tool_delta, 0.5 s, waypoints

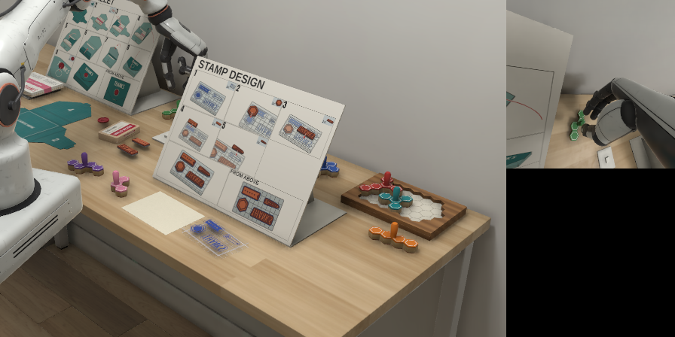R -185 707 1873, -17 98 -4, 97 17 19, 20, tips 21 46 176, 34 87 178, 9 87 178, -14 57 94, -30 56 84. Base. Camera 802, 1 46 89, 100 -2 0

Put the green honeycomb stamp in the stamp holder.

R497502535499500501499t500501500i500499500m500499500r500500500l500500500
